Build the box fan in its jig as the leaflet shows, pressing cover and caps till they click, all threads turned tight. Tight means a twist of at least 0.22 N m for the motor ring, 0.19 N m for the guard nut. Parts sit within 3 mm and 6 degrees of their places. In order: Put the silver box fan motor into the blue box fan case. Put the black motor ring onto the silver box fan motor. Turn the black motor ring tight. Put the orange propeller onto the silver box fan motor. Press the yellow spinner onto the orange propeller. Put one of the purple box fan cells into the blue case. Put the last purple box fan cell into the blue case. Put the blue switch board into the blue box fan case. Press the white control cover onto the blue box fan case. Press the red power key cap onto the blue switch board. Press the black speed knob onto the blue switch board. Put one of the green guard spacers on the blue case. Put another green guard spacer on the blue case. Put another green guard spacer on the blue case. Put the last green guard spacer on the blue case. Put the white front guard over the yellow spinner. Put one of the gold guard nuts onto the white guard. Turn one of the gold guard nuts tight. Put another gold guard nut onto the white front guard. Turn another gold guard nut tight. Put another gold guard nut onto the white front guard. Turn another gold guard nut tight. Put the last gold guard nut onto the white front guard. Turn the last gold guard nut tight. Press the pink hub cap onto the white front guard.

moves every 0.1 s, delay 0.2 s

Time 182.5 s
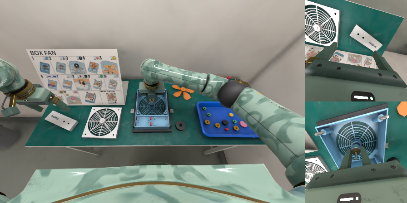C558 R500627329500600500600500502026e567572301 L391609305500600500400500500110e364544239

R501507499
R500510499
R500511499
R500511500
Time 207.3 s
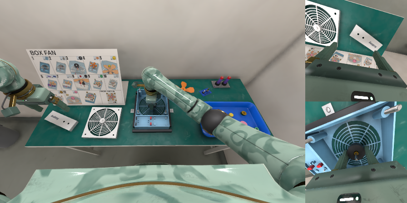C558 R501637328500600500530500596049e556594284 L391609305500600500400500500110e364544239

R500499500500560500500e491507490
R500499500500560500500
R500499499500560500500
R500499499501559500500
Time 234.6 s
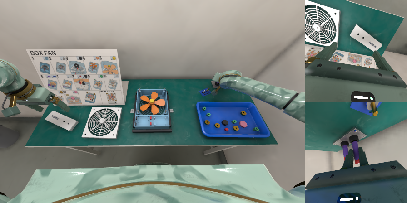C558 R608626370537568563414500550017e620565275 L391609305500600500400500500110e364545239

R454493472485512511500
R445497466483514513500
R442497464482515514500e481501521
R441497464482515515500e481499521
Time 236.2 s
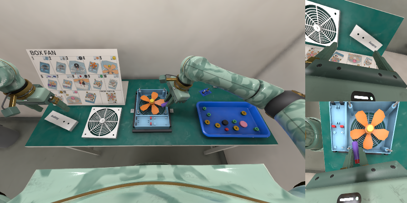C558 R512616315459591492480499598017e599574289 L391609305500600500400500500110e364544239

R448501475498513520500
R462507482499509515500
R479515490500505509500
R492515495
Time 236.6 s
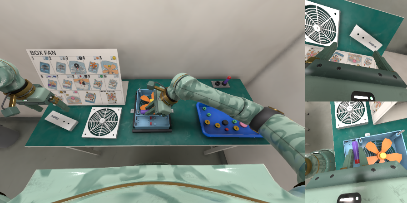C558 R491616305435576499498500600017e593588281 L391609305500600500400500500110e364544239

R498507498500501501500
hold
hold
hold
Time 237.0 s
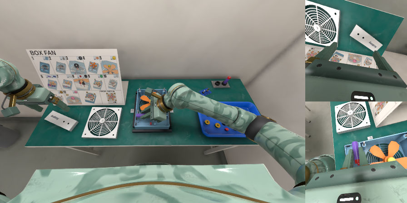C558 R489620304433574500500500600017e592591278 L391609305500600500400500500110e364544239

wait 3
R500501499
R500503499500499500500
R500507499
R500509499
R500510499
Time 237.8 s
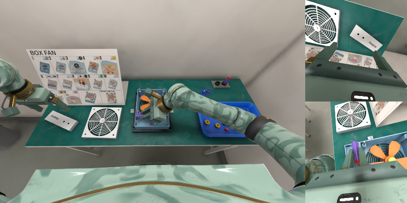C558 R489622304433574500499500600017e592592278 L391609305500600500400500500110e364544239

R500510500
R500509500
R500507500
R501506499
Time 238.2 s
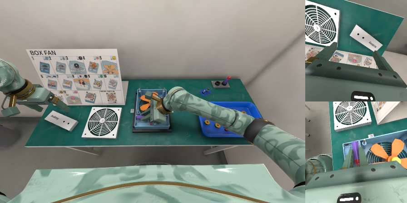C558 R489625304433574500499500600017e592593276 L391609305500600500400500500110e364544239

R501505499
hold
hold
R501504499499500499515
hold
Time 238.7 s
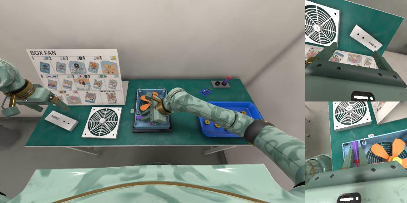C558 R489626304432574500499499600017e592594276 L391609305500600500400500500110e364544239

R501504501500500499500
hold
R501502502
R504490503500499498500
R509477505500498496500
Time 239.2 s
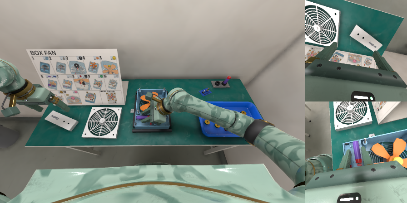C558 R489626304432574499499500600031e592594276 L391609305500600500400500500110e364544239

R524471510500495491500
R540476515501491486500
R552487521502488483500e518464519
R557497524502487481500e516469513
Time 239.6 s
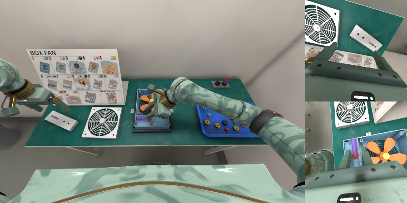C558 R499616308442582495491500600032e597583284 L391609305500600500400500500110e364544239

R560503525504486479500
R561506525505486479500
R560507525506487480500
R561507526507487480500
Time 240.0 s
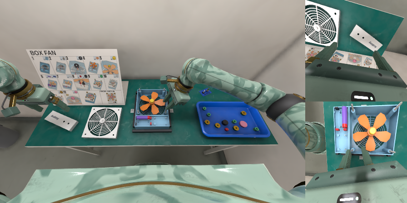C558 R524617318470595491471499596032e603571288 L391609305500600500400500500110e364544239

R560507527508486481500
R561507528509486481500
R561506528510487481500
R560505528511487481500
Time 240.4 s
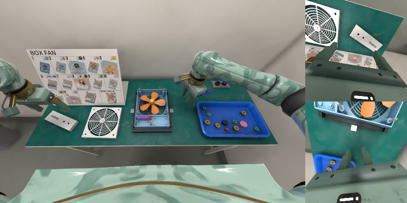C558 R550620330498600500452499588032e609565287 L391609305500600500400500500110e364544239

R560505529512486482500
R559505529513486483500
R559505529514486484500
R559504529515487484500
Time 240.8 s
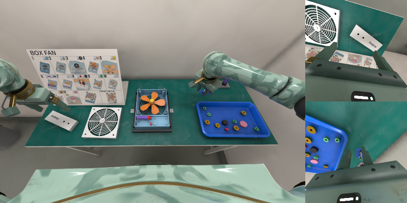C558 R575622342521596518436500577032e615564282 L391609305500600500400500500110e364544239

R557504529515487485500
R556503529516486486500
R554502528516486487500
R550502526515488489500
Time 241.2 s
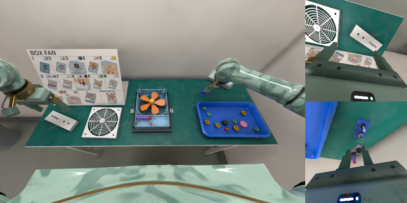C558 R599624355535583543422500563032e622564274 L391609305500600500400500500110e364544239

R539502520513490492500
R528504514510492494500
R516508507506495496500
R506511502
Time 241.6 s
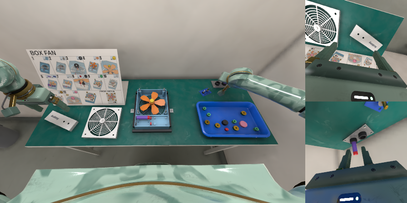C558 R616625364536569563414500550032e625563268 L391609305500600500400500500110e364544239

R501507500
hold
hold
R500500500
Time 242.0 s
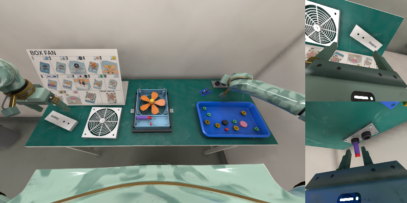C558 R618628365536567565413500549032e625564268 L391609305500600500400500500110e364544239

hold
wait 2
R503505506
R507511512
R507512513
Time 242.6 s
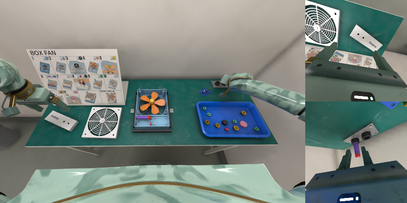C558 R618629366536567565413500549032e624565269 L391609305500600500400500500110e364544239

R506509510
R503505505
hold
hold
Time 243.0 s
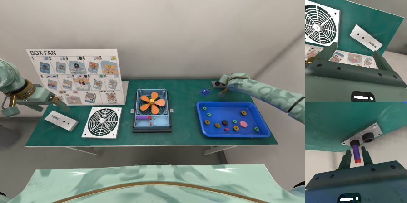C558 R621633371536567565413500549032e621567272 L391609305500600500400500500110e364544239

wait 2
R500500499500500500468
hold
R500499500
hold
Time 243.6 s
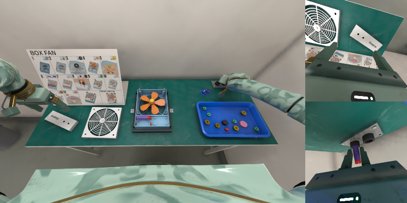C558 R621633370536567565413500549017e621567272 L391609305500600500400500500110e364544239

R500491500
R500477499
R493468495498502501500
R480467487494506504500
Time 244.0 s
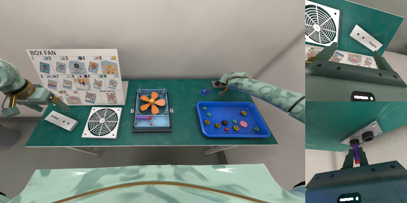C558 R620629370536567565413500549017e622565271 L391609305500600500400500500110e364544239

R464475478489509507500
R453487470486511510500
R446495466484513512500
R443498464483514513500e486500519
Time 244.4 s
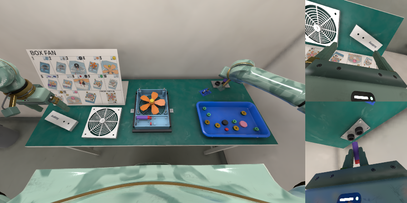C558 R607618362536578551419499559017e623562273 L391609305500600500400500500110e364544239

R442498464484514514500e485499520
R442497465485514514500e485499519
R440497464486513515500
R440497465486513516500
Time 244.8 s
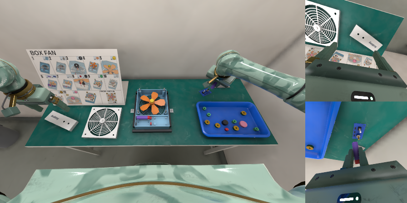C558 R582617347526593525433499574017e617562280 L391609305500600500400500500110e364544239

R440497465487514517500
R440496465488514517500
R440495466489513518500
R439495467490513519500
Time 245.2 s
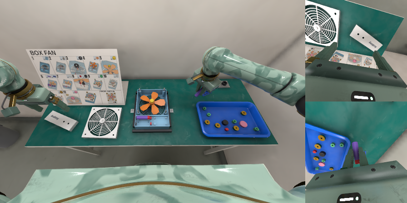C558 R556616332505600504449500586017e611562286 L391609305500600500400500500110e364544239

R438495466491514519500
R438494466492514519500
R439494467493514520500
R439493468494514521500
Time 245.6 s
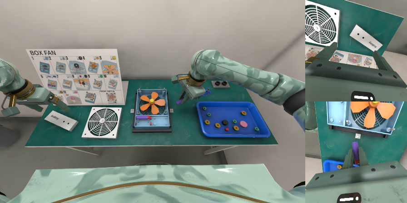C558 R530614317478597493467500594017e607566289 L391609305500600500400500500110e364544239

R438494469495514521500
R438495469496513521500e481535489
R442500471497513520500
R449509475498512518500
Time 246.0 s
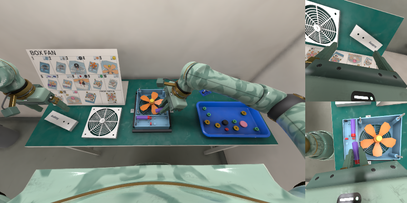C558 R505612304450586493487500599017e600577286 L391609305500600500400500500110e364544239

R463517481499508514500
R481521490500504508500
R493517496
R498509498
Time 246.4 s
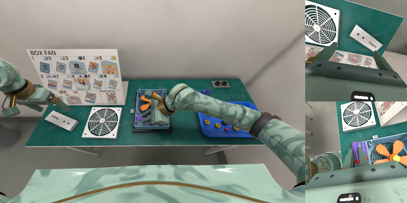C558 R489618297434575499499500600017e594591278 L392609305500600500400500500110e364544239

R500502499500501500500
hold
hold
R500500500
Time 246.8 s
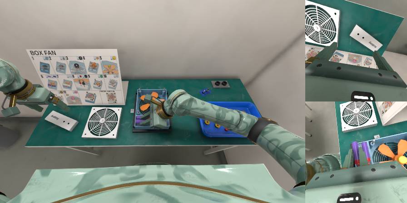C558 R489620297433574500500500600017e593592276 L391609305500600500400500500110e364544239

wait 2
R500501499500500499500
R500503500500501498500
R500507500
R500509499500500499500
R500510499
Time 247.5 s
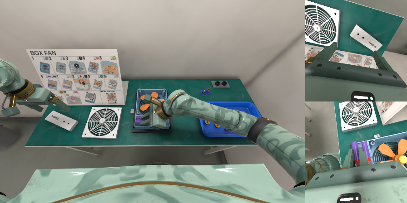C558 R489621297434576500500500600017e593592276 L391609305500600500400500500110e364544239

R500510500
R500509500
R501507499
R501506499
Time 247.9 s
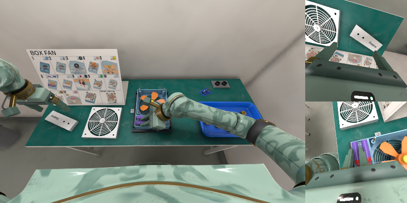C558 R488626297435576500500500600017e592594275 L391609305500600500400500500110e364544239

hold
hold
R501505499500500499510
R501505499500500499505
hold
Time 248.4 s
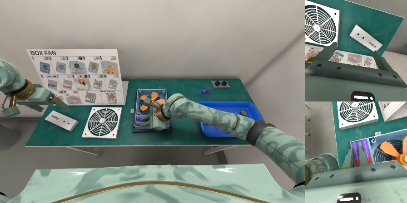C558 R488626297434575500500500600019e593594275 L391609305500600500400500500110e364545239

hold
R500499500
R500486500
R500480504
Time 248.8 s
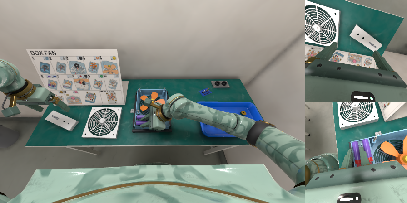C558 R488626297434575500500500600022e593594275 L391609305500600500400500500110e364545239

R500487510
R500498511
R500503507
R500506501
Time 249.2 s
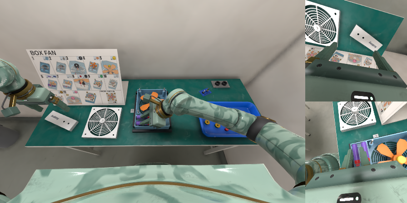C558 R488621299435576500500500600022e592591279 L391609305500600500400500500110e364544239

R500509499
R500510500
R500514500
R500516500
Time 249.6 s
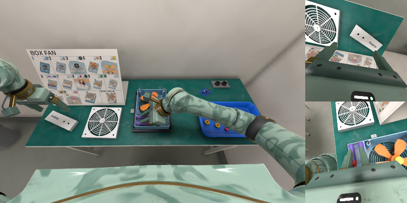C558 R488623301434575500500500600022e592592278 L391609305500600500400500500110e364545239

hold
hold
hold
hold
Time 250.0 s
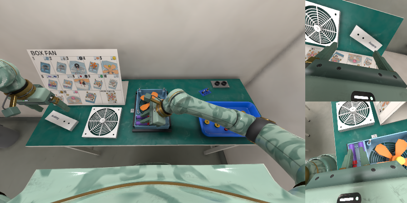C558 R488624301433574500500499600021e592592277 L391609305500600500400500500110e363545240

R502499502
R506485505499500496500
R520474512500500495500e510481514
R536474519500500492500e520474513
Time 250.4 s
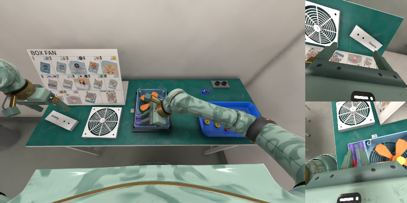C558 R489622300435576500500500600022e593590279 L392609305500600500400500500110e364544239

R547486525500500490500
R553498530500500489500
R556506531500500488500
R556508531500500488500
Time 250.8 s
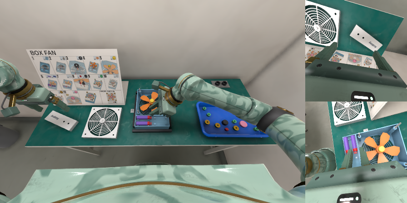C558 R505614310444583500500500600022e603579282 L391609305500600500400500500110e364544239

R556510531500500489500
R556510531500500489500
R556510531500500488500
R556510531500500488500
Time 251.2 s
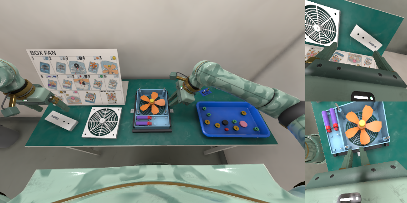C558 R529618323459591500500500600022e611571281 L391609305500600500400500500110e364544239

R556510530500500488500
R555510530501500488500
R556510531501501488500
R555509531500501488500
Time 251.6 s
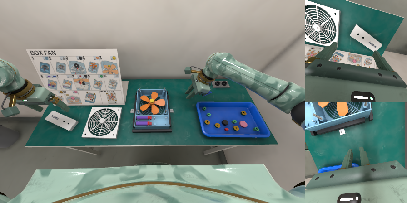C558 R554622337475597500500500600022e614567282 L391609305500600500400500500110e364544239

R554509530500500488500
R550509528501500489500
R541508523501500490500
R531508516501500493500
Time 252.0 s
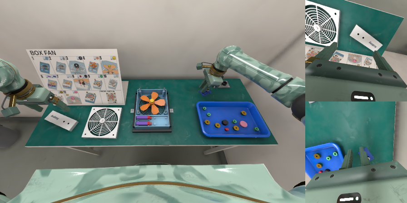C558 R578626350491600499500501600022e611565285 L391609305500600500400500500110e364544239

R517510509501500496500
R506511504
R500508501
hold
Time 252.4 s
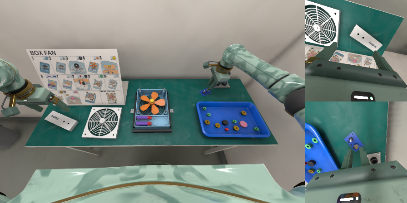C558 R589630356499600500500500600022e608566287 L391609305500600500400500500110e364544239

R500500500500500499500
hold
hold
R499499499
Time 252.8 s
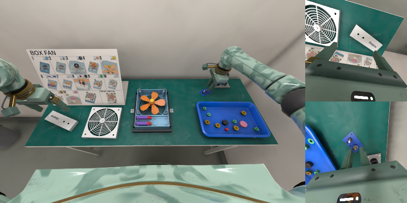C558 R589632356500600500500500600022e608566288 L391609305500600500400500500110e364544239

hold
hold
R499510499500500500509
R499519498
